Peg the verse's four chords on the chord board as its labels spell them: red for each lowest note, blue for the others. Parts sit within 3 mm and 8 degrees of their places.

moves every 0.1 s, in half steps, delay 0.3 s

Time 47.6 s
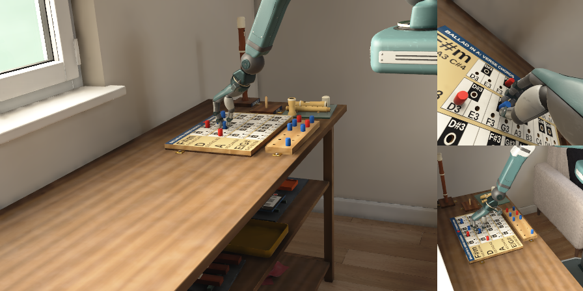C518 R496622692500600500422500562008t515535624i524557626m507558625e558496647

Rt500495500i500505500m500505500
Rt501493500i500509500m500508501
Ri499507500m500505501
Rt500497500i499504500
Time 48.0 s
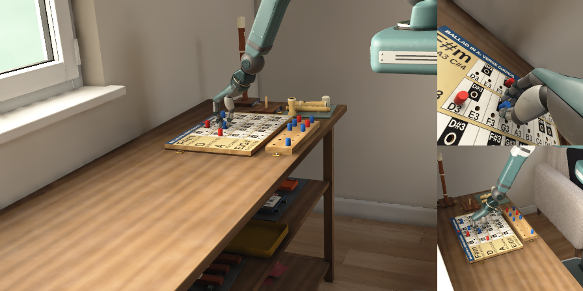C518 R496622692500600500422500562012t515533624i524560626m507561624e558496647

R500498500
R500490500i500499500
R503478499
R512466488
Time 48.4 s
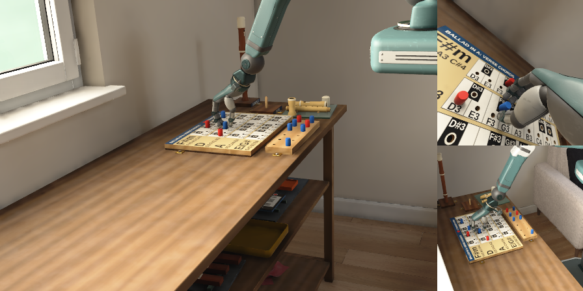C518 R496622692500600500422500562024t515527624i524567626m507566625e558496647

R524460472
R543470447500498500500
R561486427500496500500
R572496414500494500500
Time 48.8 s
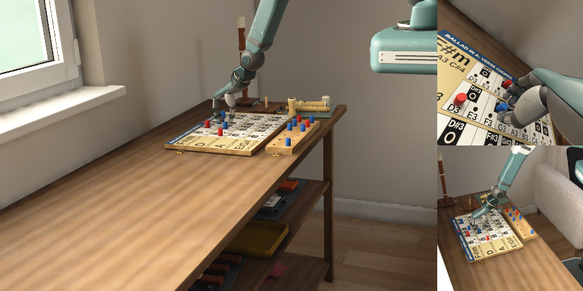C518 R497617690500600500422500562024t515527624i524566626m507566625e559488646

R573500411498494499500
R573500411498494499500
R573502411498494499500
R573502411499492497500
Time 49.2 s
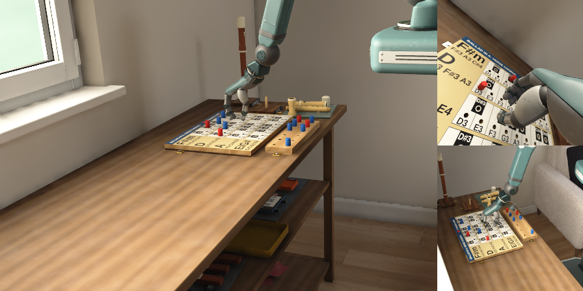C518 R510614675499600501420499560024t515527624i524566626m507566625e561479641

R571500412499492497500
R569500415500492500500
R565502418500492500500
R558508428498492499500
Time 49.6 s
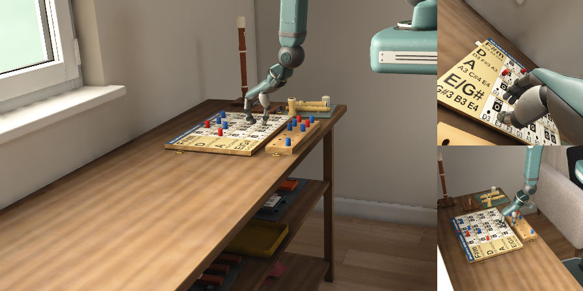C518 R524614659500600500418499557024t515527624i524566626m507566625e561475638

R549514439498492499500
R531526457
R517536477500496500500
R504534491
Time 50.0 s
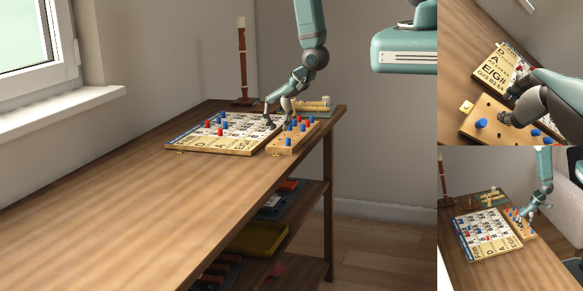C518 R537615643499600500414499552024t515527624i524566626m507566625e559474634

R502524496
R501512498
R500504500
hold
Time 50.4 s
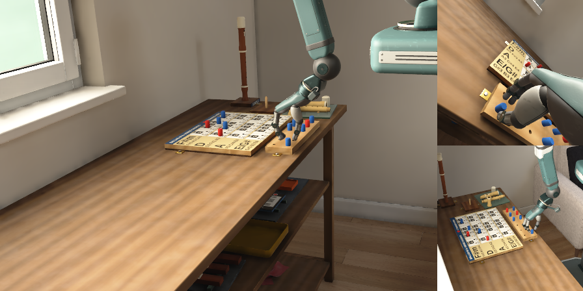C518 R542621637499600500413499549024t515527624i524566626m507566625e554483634

hold
Rt500505500i500495500m500495500
hold
Rt500505500i500494500m500495500
Rt500504500i500494500m500495500
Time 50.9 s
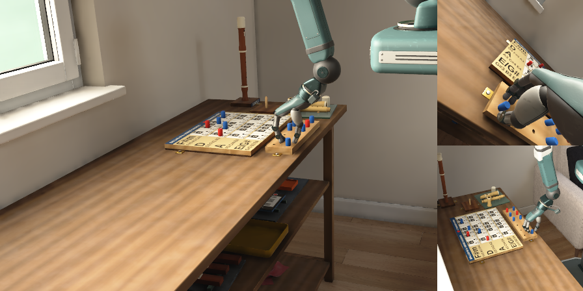C518 R542622637499600500413499549024t515527624i524566626m507566625e554483634

Rt500504500i500494500m500495500
Rt500504500i500494500m500494500
Rt500499500i500499500m500494500
Rt501505499i499496499m500498499
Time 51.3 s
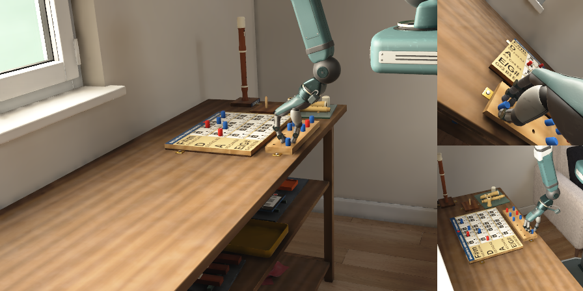C518 R542622637499600500413499549012t515533625i524559626m507560626e554483634

Rt501511497i499495498m499497498
Rt501512496
Rt501512497i499493498m499496498
R500494500
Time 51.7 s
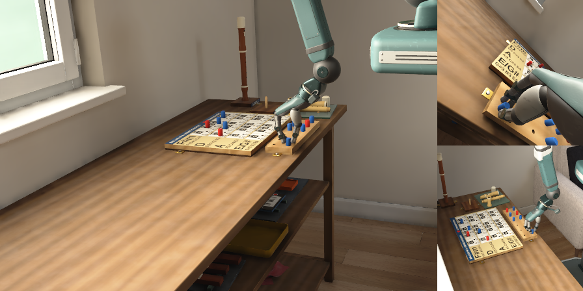C518 R542622637499600500413499549010t515532625i524557626m507556626e554483634

R500484500i498492497m500495498
R500470500
R499460502
R492454516498504499500
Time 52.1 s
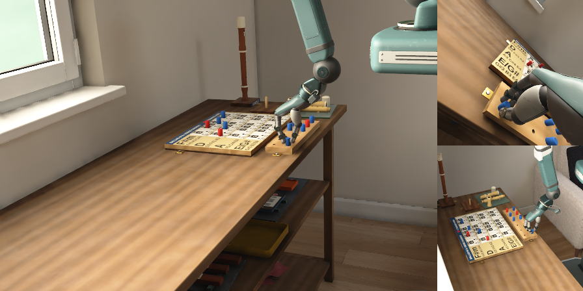C518 R542621637499600500413499549007t515535625i525557626m506556625e555482634

R481452535498506499500t502512496
R468464558500510500500
R457482577500512500500i498492497
R448494591500512500500
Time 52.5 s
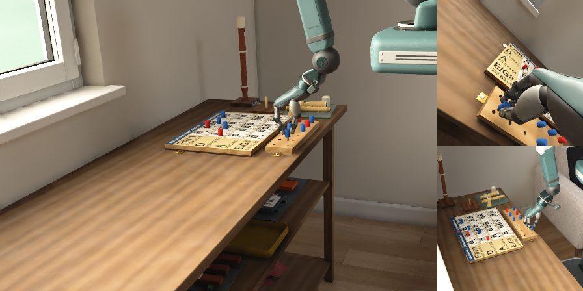C518 R541613639500600500414500551007t514534625i525556626m506556625e560471633

R447498597500512500500
R447498599500512500500t503513496
R447498599500510500500t503514495i497491497m500494497
R447500599502510501500
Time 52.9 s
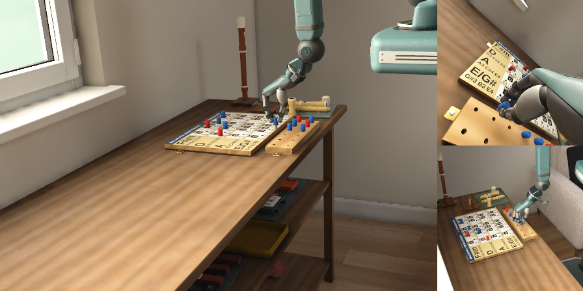C518 R533609652500600500418500557006t514534624i525556626m506556625e564469636

R448500599502510501500
R448500599502508501500
R447500597500508500500
R451506590500506500500
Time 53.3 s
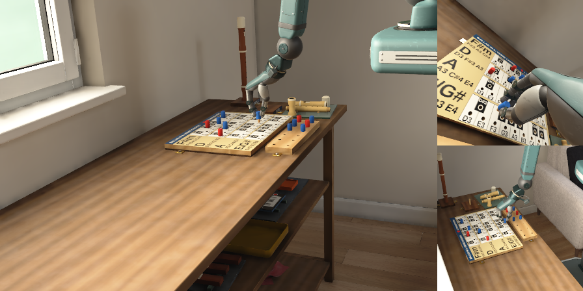C518 R521609672500600500422500563006t515535624i525557626m506556625e566472642

R457512581502506501500
R469524561
R479534539
R491536520502502501500
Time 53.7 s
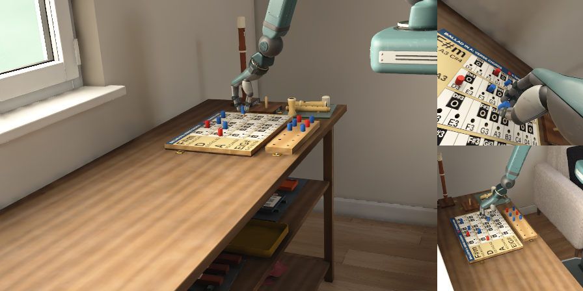C518 R509610694501600499426501568006t515535624i524557626m506556625e565482649

R497528507
R500514500
hold
hold
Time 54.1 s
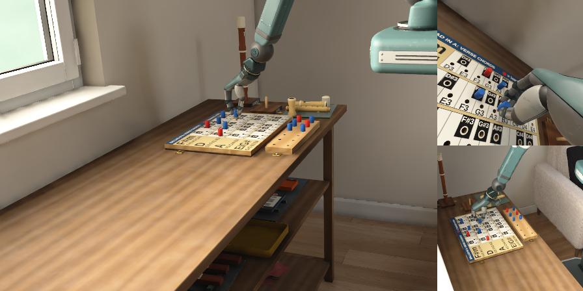C518 R505617702500600500427500569006t515535624i524557626m506556625e564491652

R500500500500500500500
R500504500
R500506500
R498508499
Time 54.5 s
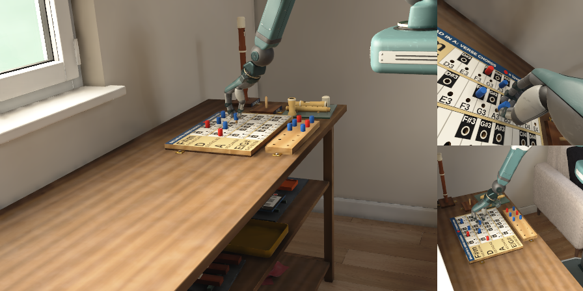C518 R505618702500600500428500569006t515535624i524557626m506556625e564491652

R500510500
R500512500
R500512500t502514496i497489496m500495498
R500512500
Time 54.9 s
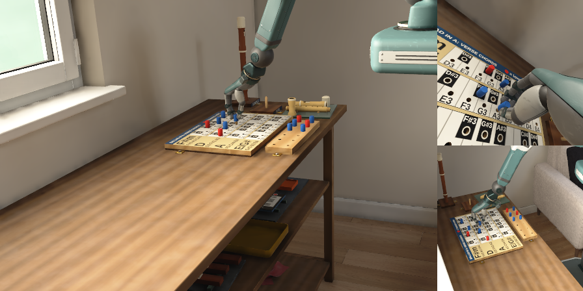C518 R505620702500600500427500569006t515535624i524557626m506556625e563493652

R500510500
R501508498
hold
hold
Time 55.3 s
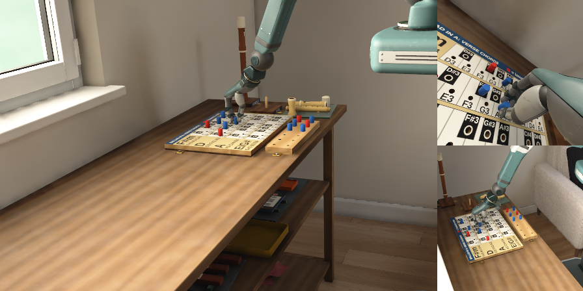C518 R505622702500600500427500569007t515534624i524557626m507556625e563495652

hold
Rt502509498i499494498m500497499
Rt500501500i500499500m500499500
Rt500498500i500502500m500502500
Rt500496500i500504500m500504500
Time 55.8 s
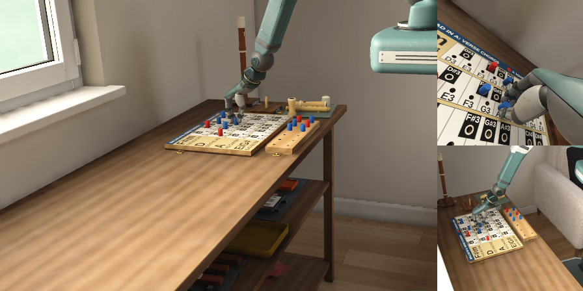C518 R505622701500600500427500569007t515534624i524557626m507556625e563495652

Rt500493500i500509500m500510500
Rt500492499i499512499m500511499
Rt500497499i499506499m500507499
Rm500502500
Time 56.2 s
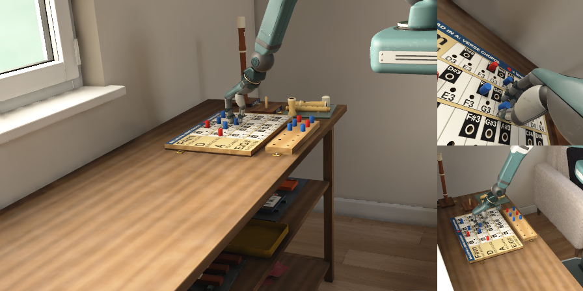C518 R505623701500600500427500569016t515530625i524561626m507560626e563495652

R499496502t501501500i500498500
R499486502
R506474501
R519462498500502500500
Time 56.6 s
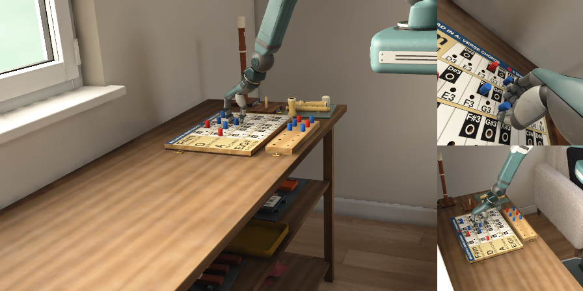C518 R505622701500600500427500569026t515526624i524567625m507567625e563495652

R538462498500504500500
R569474495500508500500
R592488493500512500500
R605496494500514500500
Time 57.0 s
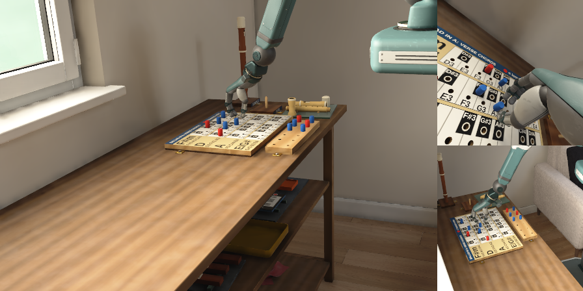C518 R509616701500600500429500570025t515527624i524566625m507567625e565488652

R607500493498516499500
R609502494498516499500
R606500495500516500500
R600500494501516498500
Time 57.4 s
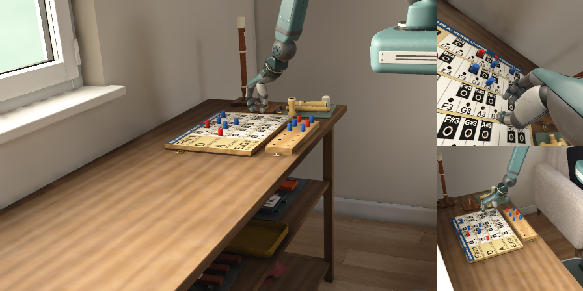C518 R529614700499600500436500577025t515527624i524566625m507567625e573480655

R591504494499514497500
R579512497498514499500
R561520498500512500500
R538530500
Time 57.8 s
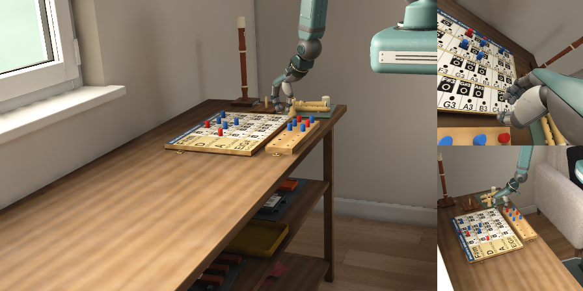C518 R548614698500600500444500583025t515527624i524566625m507567625e579477657

R517534501
R505528503
R502518501
R502508501500500500500
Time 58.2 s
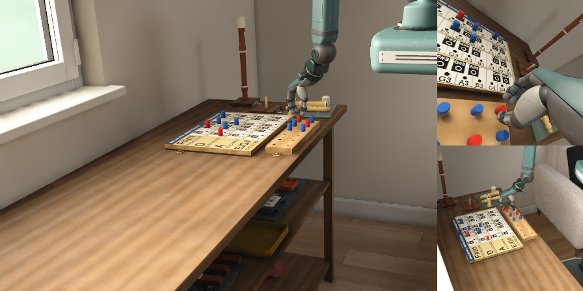C518 R558620698500600500449500586024t515527624i524566625m507567625e583480662

hold
R500500500
hold
Rt500504500i500495500m500495500
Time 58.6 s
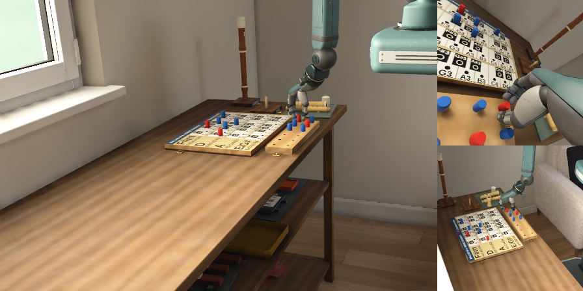C518 R559622698500600500449500586024t515527624i524566625m507567625e583482663

hold
Rt500504500i500495500m500495500
Rt500504500i500494500m500495500
Ri500495500m500495500
Rt500503500i500494500m500495500
Rt500499500i500499500m500494500
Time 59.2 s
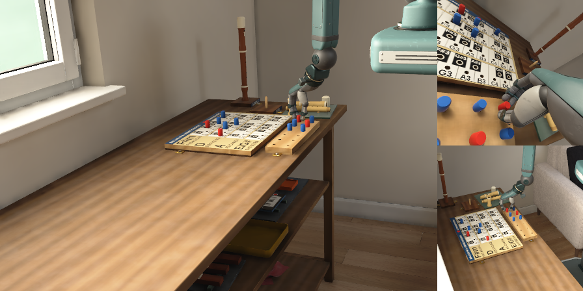C518 R559622698500600500449500586016t515530624i524562626m507562625e583483663

Rm500497500
Rt500505499i499496499m500498499
Rt501511497i499494498m499498498
R500498500i499495498
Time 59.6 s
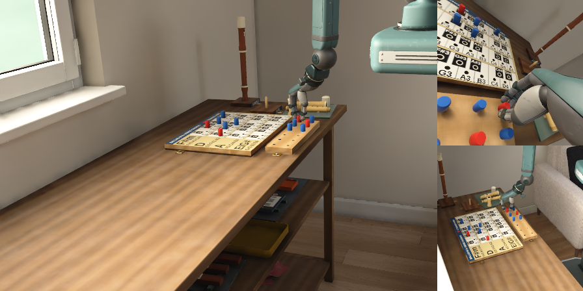C518 R559622698500600500449500586010t515532624i524557626m507557626e583482663

R500490500i499495498m499497498
R500480500
R500468500i499494498
R494456499
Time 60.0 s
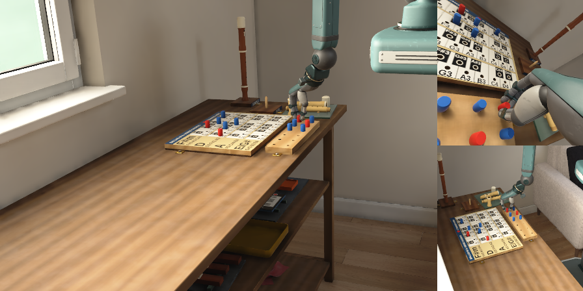C518 R558622698500600500449500586008t515533624i524557626m506556625e583482663

R477450498500496500500t500509498m500496498
R453456496498490499500
R426472494500486500500
R406486493500482500500t501510497i498494498
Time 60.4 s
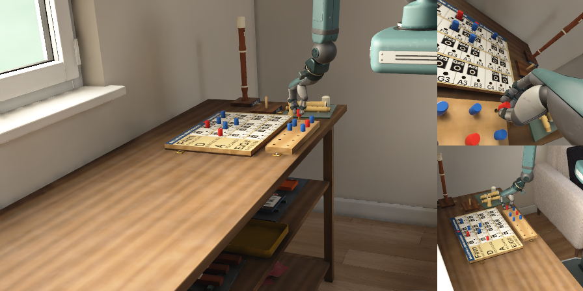C518 R558616698500600500449500586007t515533624i524556626m506556625e584477661

R395496492500480500500
R394500490500480500500
R401508489500484500500
R416518491499486502500t501511497i498493498m500495498
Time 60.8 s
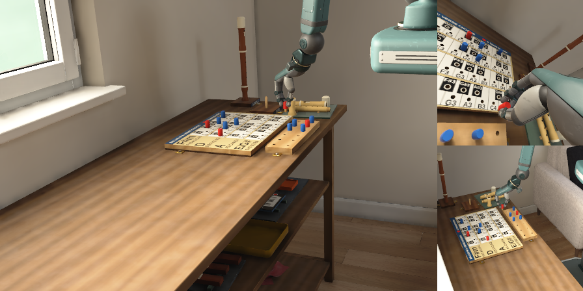C518 R545609697500600500441500581007t515534624i524556625m506556625e580472655

R441532494i498492497
R467536495502494501500
R484532497
R495520497
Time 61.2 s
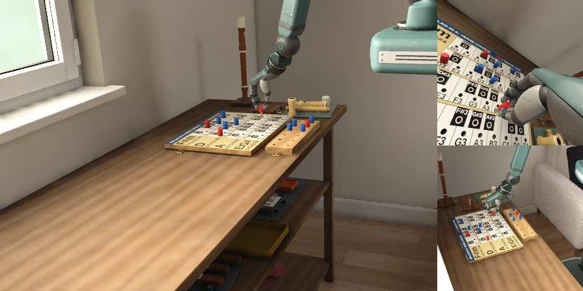C518 R525611695500600500432501573007t515534624i524556626m506556625e571478651

R500510500
hold
hold
hold
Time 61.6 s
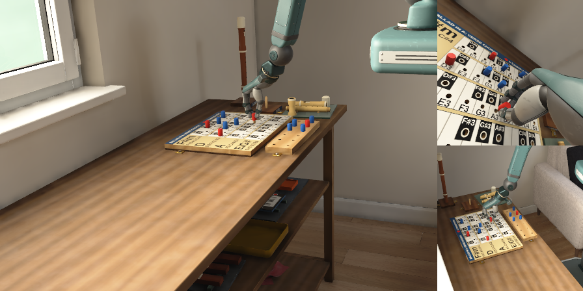C518 R520618695500600500430500571007t515534624i524556626m506556625e567484652

hold
R499502497
R497506496
R497510496
R500510500
R500510500500500500500
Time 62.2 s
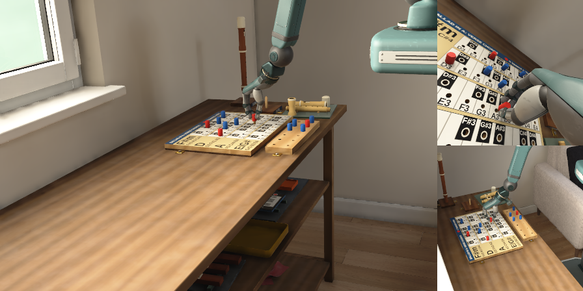C518 R520618694500600500430500571007t515534624i524556626m506556625e567485652

R500510500
R500512500
R499512502
hold
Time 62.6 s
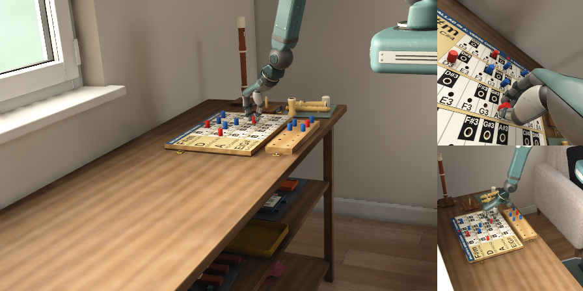C518 R520620694500600500430500571007t515534624i524556626m506556625e566487652

R500502500
hold
hold
Rt501508498i499495499m500497499
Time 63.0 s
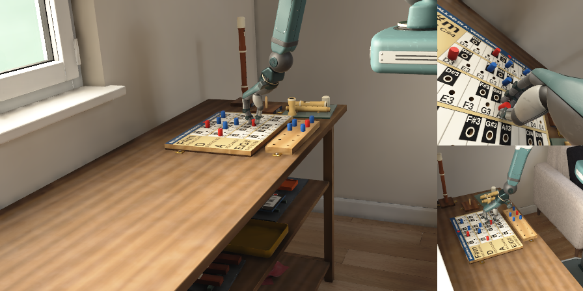C518 R520622694500600500430500571007t515534624i524556625m506556625e566488653

Rt500502500i500499500m500499500
Rt500498500i500501500m500502500
Rt500496500i500504500m500504500
Rt500494499i500511500m500508499
Rt500493500i500511500m500510500
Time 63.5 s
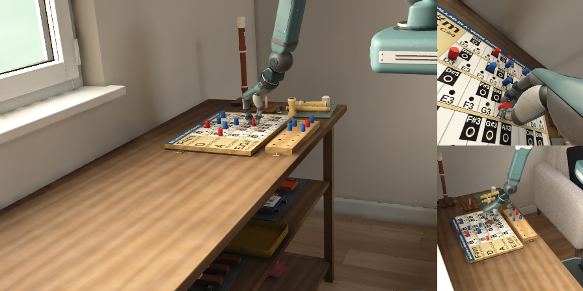C518 R520622694500600500430500571008t515533624i524556626m506556625e566488653

Rt500497500i500506499m500506500
hold
R500496500
R500486500
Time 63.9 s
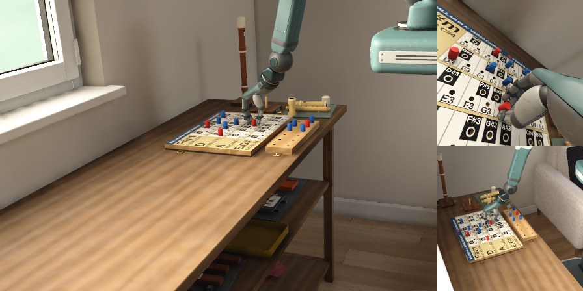C518 R520622694500600500430500571024t515526624i524567626m506565625e566488653

R504476497
R517466488
R535462477500502500500
R561474460500504500500
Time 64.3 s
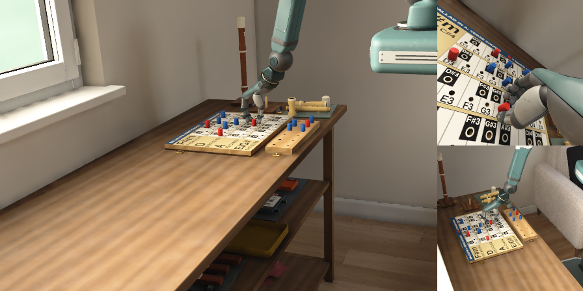C518 R520620694500600500430500571025t515527624i524567625m506566625e567486652

R578488446498504499500
R583498442498506499500
R578502446
R571510454500504500500
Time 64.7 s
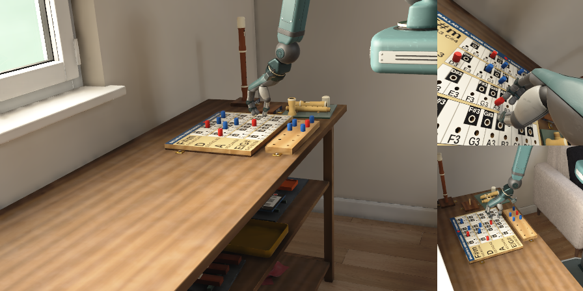C518 R529614688500600500431499572025t515527624i524567625m506566625e571477651

R557518463500504500500
R535530477
R516534490
R505530498
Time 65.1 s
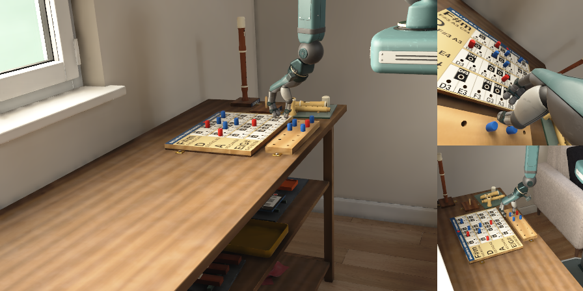C518 R545615677499600500434499575025t515527624i524567625m506566625e573476652

R500520500
R500510500
hold
hold
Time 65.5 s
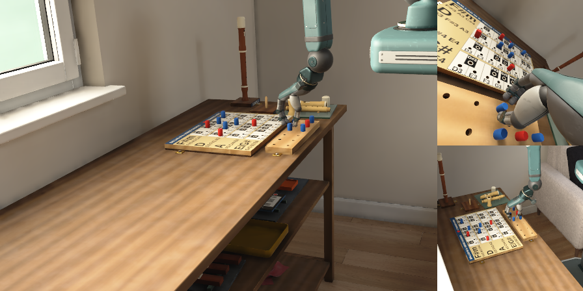C518 R548621675500600500434500575025t515527624i524567625m506566625e571481654

Rt500505500i500496500m500495500
hold
Rt500505500m500495500
Rt500504500i500496500m500495500
Rt500504500i500496500m500495500
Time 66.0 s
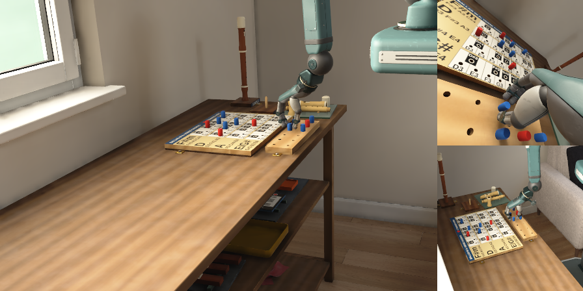C518 R548622675500600500434500575021t515529624i524565625m506564625e571481654

Rt500504500i500496500m500495500
Rt500502500i500496500m500495500
Ri499500500m500499499
Rt501507498i499498499m500498498
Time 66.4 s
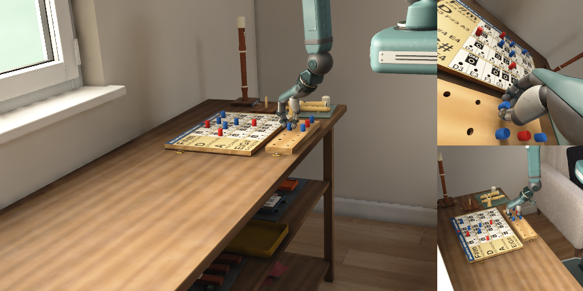C518 R548622675500600500434500575011t515533624i524560625m506558625e571481654

Rt501512496i499496498m500497497
R500498500t501514495i499494498m500495497
R500492500t501512496m500495498
R500482500i499493498
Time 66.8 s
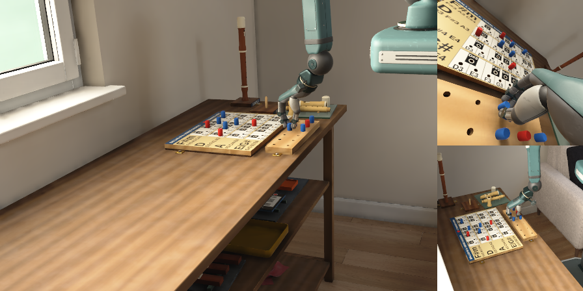C518 R548622675500600500434500575009t515534624i523560625m506557625e571481654

R500470500
R497460505
R490454515498502499500
R481454531
